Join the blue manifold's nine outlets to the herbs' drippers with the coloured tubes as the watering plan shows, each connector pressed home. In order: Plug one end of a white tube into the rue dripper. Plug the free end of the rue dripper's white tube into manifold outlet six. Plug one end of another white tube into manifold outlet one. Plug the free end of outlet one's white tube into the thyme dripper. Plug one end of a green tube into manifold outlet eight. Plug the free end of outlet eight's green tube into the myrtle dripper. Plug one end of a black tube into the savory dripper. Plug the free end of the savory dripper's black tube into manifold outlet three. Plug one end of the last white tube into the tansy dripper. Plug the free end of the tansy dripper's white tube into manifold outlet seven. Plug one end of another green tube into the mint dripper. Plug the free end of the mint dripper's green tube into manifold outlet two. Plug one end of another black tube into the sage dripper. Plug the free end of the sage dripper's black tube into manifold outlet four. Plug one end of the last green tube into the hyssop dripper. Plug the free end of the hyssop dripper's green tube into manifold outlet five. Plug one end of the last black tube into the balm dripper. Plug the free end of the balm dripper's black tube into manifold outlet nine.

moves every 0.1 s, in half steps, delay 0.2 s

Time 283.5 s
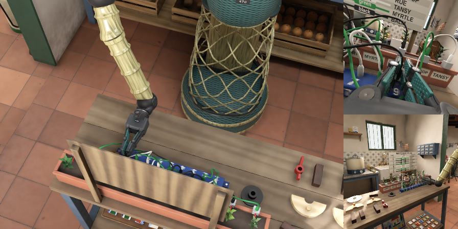C559 R450860426466504406406500534011e434754531

R505490515e501486504
R509484522
R507488515
R502496505
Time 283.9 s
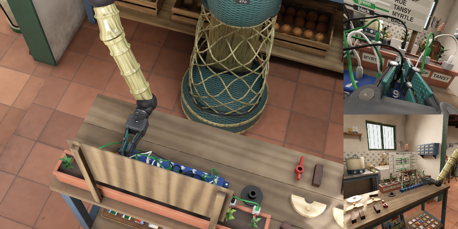C559 R450859427466504406406500534011e434752531

hold
hold
hold
hold
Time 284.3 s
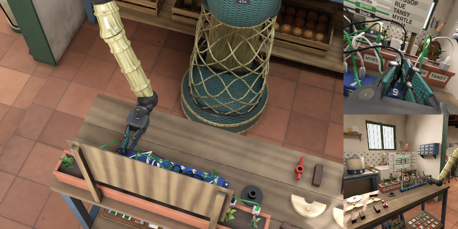C559 R451857429466504406406500534011e434751532

R502498501
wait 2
R496502499
R492508499497500501500
R494512500
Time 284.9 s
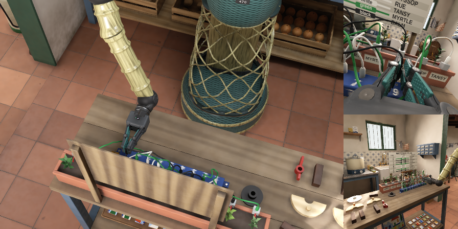C559 R451857429466504406406500534011e434751532

R498512499
R502512501
R502514501
R502510501
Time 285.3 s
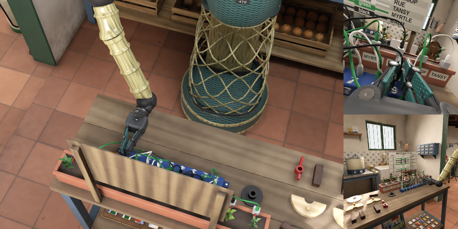C559 R450860429466503406406500534011e434754532

hold
hold
hold
R500510500
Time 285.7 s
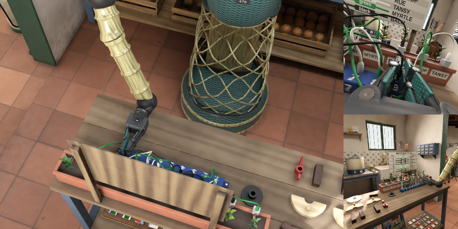C559 R450861429466502406406500534011e434755531

R500516500
R500520500
R500524500
hold
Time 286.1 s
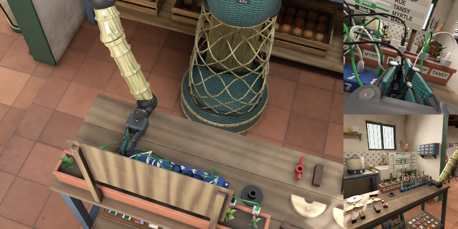C559 R450862429466501406406500534011e434756531

R500512500
R501508498
R501502498
hold
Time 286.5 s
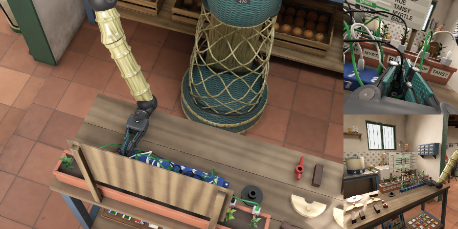C559 R450863429466501406406500534011e434757530

hold
R500500500500500500500
hold
hold
hold
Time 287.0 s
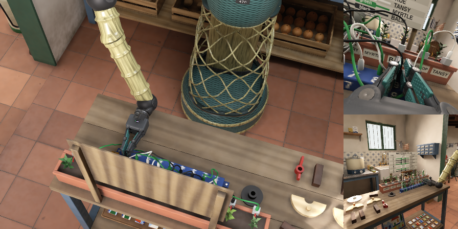C559 R450863429466502406406500534011e434757531

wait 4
R500500500500500500533
hold
hold
R502498501
R504498506
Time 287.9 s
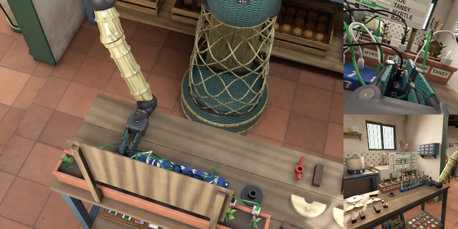C559 R450863429466502406406500534044e434757531

R511498523
R518498545
R526494567
R533490584e484486522
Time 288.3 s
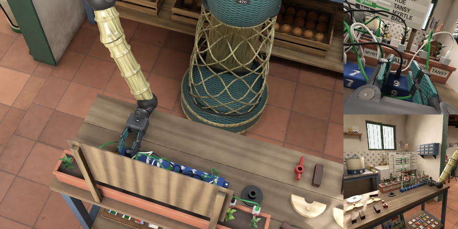C559 R451863433466502406406500534044e432756533

R535486591500500500500e485482522
R535478591e481482527
R533472591e481482529
R532470586e484482526
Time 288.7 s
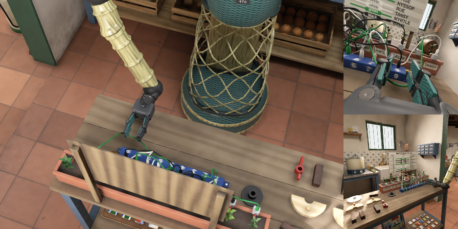C559 R458860451466503406406500534044e428752538

R529472572
R522476557
R515484540
R510490525
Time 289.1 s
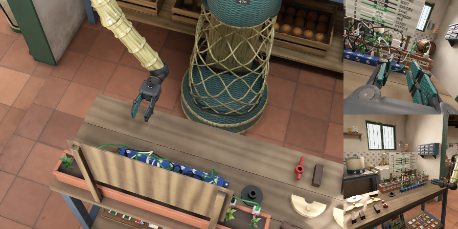C559 R465854469466503406406500534044e425749544

R506494513
R504496508
hold
hold
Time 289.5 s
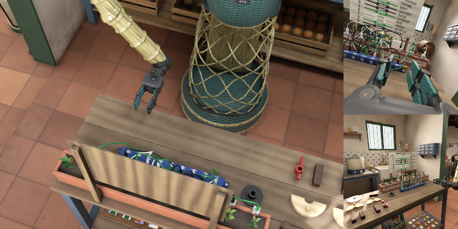C559 R466852474466502406406500534044e424748545

hold
hold
hold
hold
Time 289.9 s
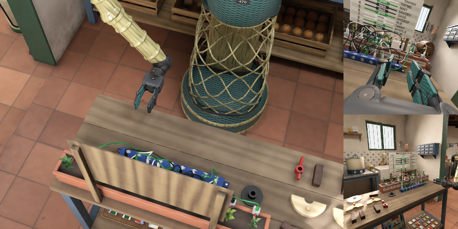C559 R466852474466502406406500534044e424748545

hold
hold
hold
hold
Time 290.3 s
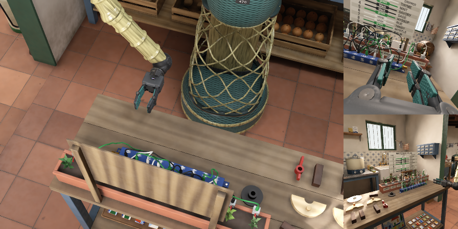C559 R466852474466502406406500534044e424748545

done
